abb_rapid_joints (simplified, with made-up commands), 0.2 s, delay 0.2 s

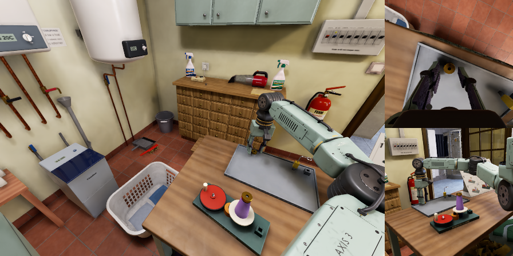R joints 35 100 -88 75 99 -95 19, 831 32 879, 0 0 -100, 37 -93 0, 41. Torso joints 607. Base. Camera 233 43 1355, 72 40 -57, 49 -87 0
MoveAbsJ [35.1,100.2,-87.9,75.3,99.1,-94.6,19.3], v10, fine, tool0;
g_MoveTo 40.9;
Set_torso [606.9];
Set_base [0.0,0.0,0.0];

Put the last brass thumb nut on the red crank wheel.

MoveAbsJ [35.5,99.9,-88.9,76.2,99.2,-93.1,19.6], v20, fine, tool0;
Set_base [-0.1,0.0,0.0];
